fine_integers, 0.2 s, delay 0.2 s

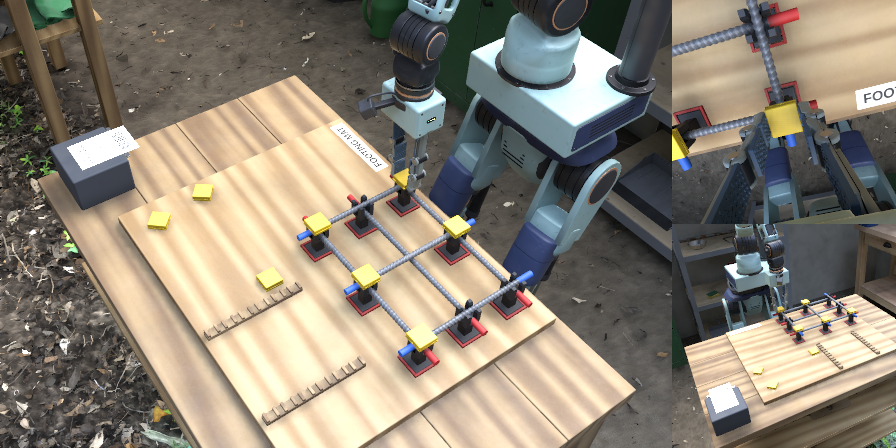R 352 25 953, 0 0 -100, 0 -100 0, 33. Base. Camera 1027 765 1893, -39 -55 -73, -82 57 0
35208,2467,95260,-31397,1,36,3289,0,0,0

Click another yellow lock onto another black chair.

35224,2481,94996,-31379,-8,39,4810,-3,-6,-1
